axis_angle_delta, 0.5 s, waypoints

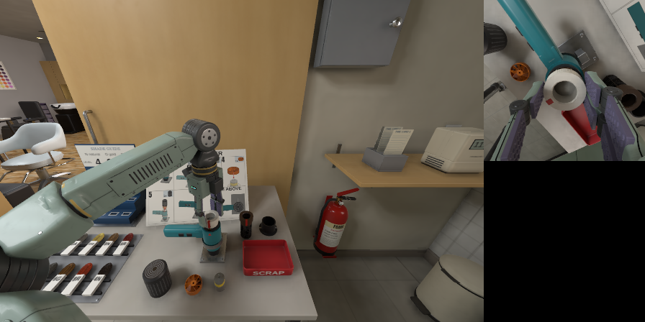R 629 26 968, 0 0 -100, 74 -67 0, 49. Camera 247 -14 1316, 90 -13 -42, -15 -99 0

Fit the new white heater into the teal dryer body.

position: 0.0 0.0 -1.1; rotation: -0.90 -0.37 0.24 0.1; gripper: 4.1
